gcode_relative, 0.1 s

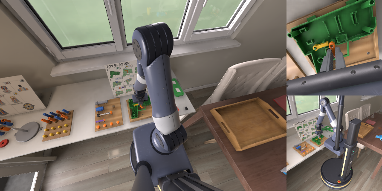R 360 78 818, 0 0 -100, -4 -100 0, 9. Base. Head -13 58. Camera 8 138 1519, 52 -12 -85, -23 -97 0

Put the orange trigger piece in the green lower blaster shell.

G91 G1 X-0.3 Y0.3 Z-1.7 A0.0 B0.3 C-0.5 S0.0
